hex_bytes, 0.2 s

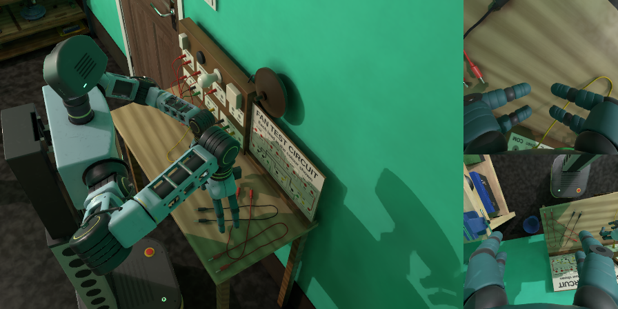R -13 944 616, 0 100 0, -37 0 93, 112, tips 19 -66 131, 19 66 131, -19 66 131, -19 -66 131. L -77 1306 1029, 0 100 0, -90 0 44, 24, tips 19 20 109, 19 -20 109, -19 -20 109, -19 20 109. Base. Camera 1382, 1 77 63, 100 -2 0

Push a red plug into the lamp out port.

7FD8087FF80A7FE8000008008008008008008008008008008008008007FB803801800800800C7E80080080080080080080080080080080080083D67F815
